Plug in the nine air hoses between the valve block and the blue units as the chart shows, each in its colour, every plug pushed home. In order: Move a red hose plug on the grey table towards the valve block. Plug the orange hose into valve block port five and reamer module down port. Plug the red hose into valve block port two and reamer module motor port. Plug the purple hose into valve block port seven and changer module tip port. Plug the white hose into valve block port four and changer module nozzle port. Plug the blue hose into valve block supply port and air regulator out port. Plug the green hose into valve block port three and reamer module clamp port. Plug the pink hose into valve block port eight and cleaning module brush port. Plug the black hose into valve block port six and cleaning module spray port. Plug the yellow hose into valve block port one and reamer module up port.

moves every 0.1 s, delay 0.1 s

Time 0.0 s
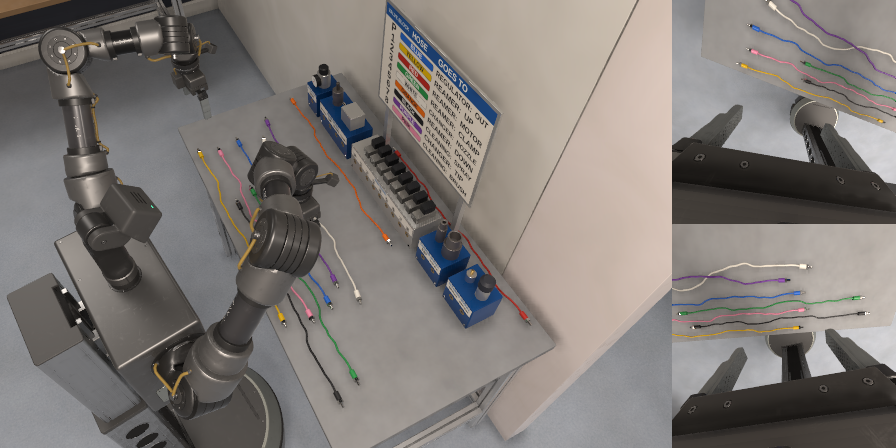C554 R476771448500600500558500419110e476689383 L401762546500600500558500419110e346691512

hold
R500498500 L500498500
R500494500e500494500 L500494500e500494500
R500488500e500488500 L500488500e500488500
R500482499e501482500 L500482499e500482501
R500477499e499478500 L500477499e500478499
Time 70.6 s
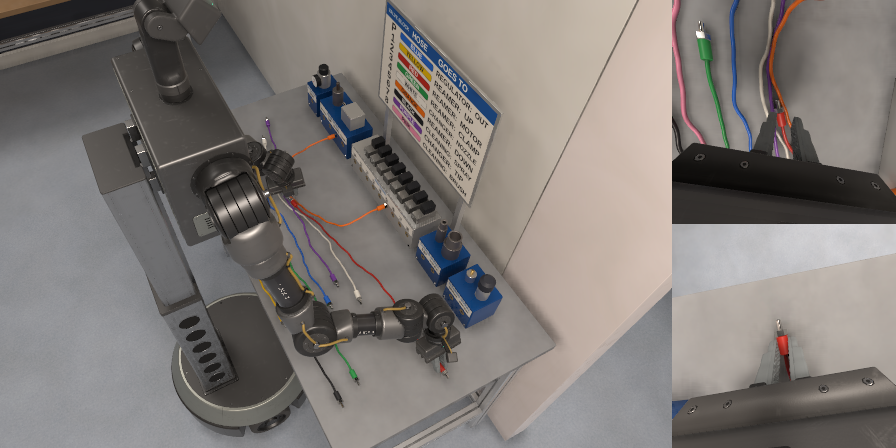C554 R569854391517594471414500449013e484791390 L462843531508596528596485524022e399792565

L503511497493484504500
L502511497493483503500
L502511498493484503500
L501510499494487502500
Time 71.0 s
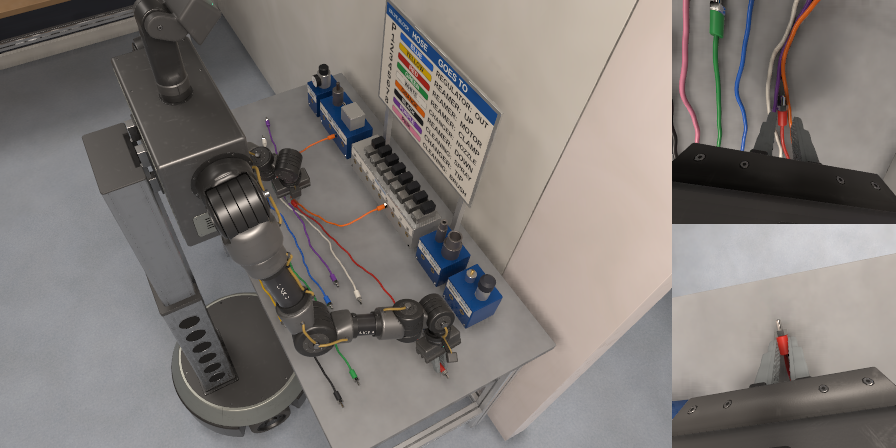C554 R569854391517594472414500449013e484791390 L463848529496598517588495548022e396797552

L501509499495489501500
L501508499496492501500
L501508500
L500507500500499500500
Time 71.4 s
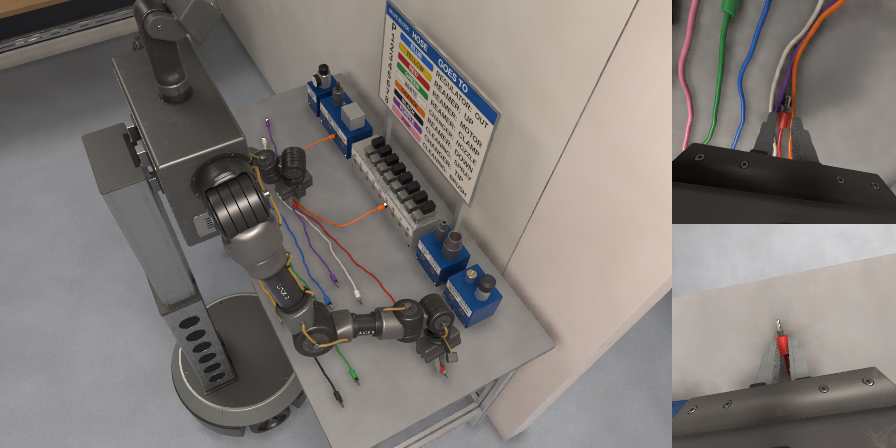C554 R569854391517594472414500449013e484791390 L463852529492599509580501560022e395798545

hold
L500503500500500500479
L500503500500500500500
hold
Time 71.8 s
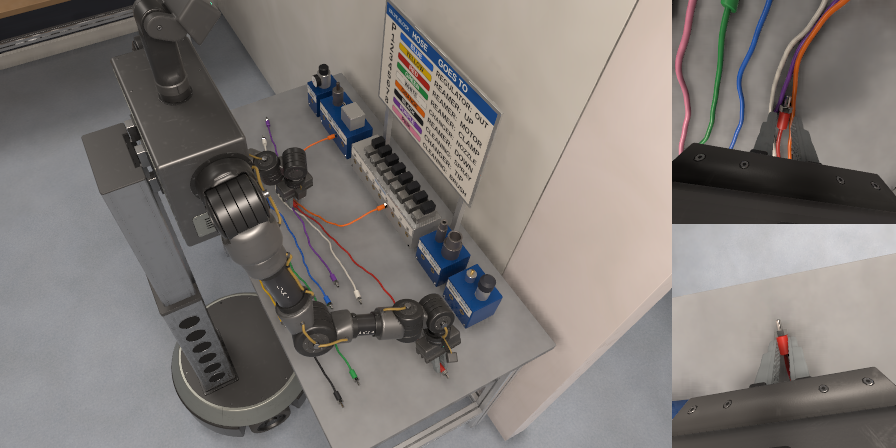C554 R569854391517594472414500449013e484791390 L463853529492599509580501560020e395798545

hold
hold
hold
L501499502
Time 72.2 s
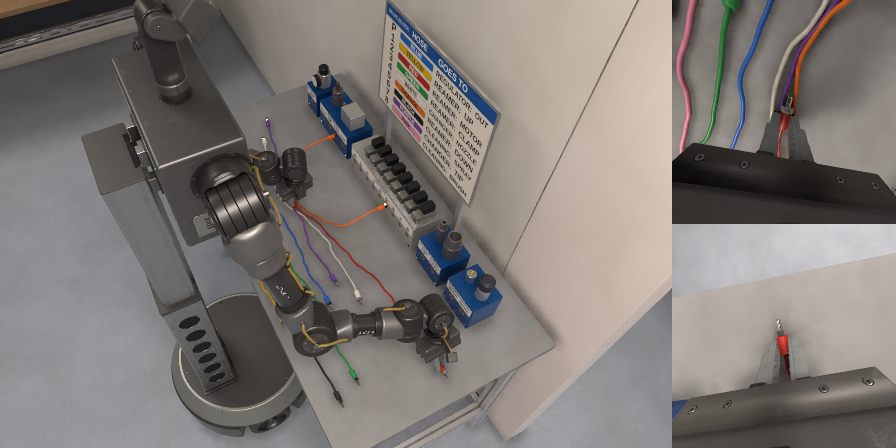C554 R569854391517594472414500449013e484791390 L463853529492599509580501560013e395798545

L503495503
L506491505
L509489507
L514491510
